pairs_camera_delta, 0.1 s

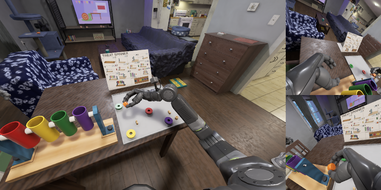R -83 45 532, -78 63 3, -43 -57 70, 19, tips 15 30 124, 24 63 125, 6 65 125, -10 42 56, -22 42 51. L -553 18 393, 86 32 40, 24 45 -86, 37, tips 15 -21 124, 23 -73 126, 6 -73 125, -10 -40 66, -21 -39 60. Base. Head -21 37. Camera 579, 4 -74 -67

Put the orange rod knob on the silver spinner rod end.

R: position x=-7 y=+4 z=-18 rotation rx=-6.1 ry=-4.3 rz=+7.5 grip=-15 thumb thumb_x=+1 thumb_y=+15 thumb_z=-5 index index_x=-1 index_y=-7 index_z=-2 middle middle_x=+0 middle_y=-7 middle_z=-3 ring ring_x=+0 ring_y=-1 ring_z=+1 little little_x=+0 little_y=+0 little_z=+0 | L: position x=-7 y=+38 z=-11 rotation rx=-2.3 ry=+1.6 rz=-10.1 grip=+1 thumb thumb_x=+0 thumb_y=+0 thumb_z=+0 index index_x=+0 index_y=-1 index_z=+0 middle middle_x=+0 middle_y=+0 middle_z=+1 ring ring_x=+0 ring_y=+0 ring_z=+0 little little_x=+0 little_y=+0 little_z=+1 | base forward=+0 left=+0 turn_left=+0.0 | head pan=+0.1 tilt=+0.0
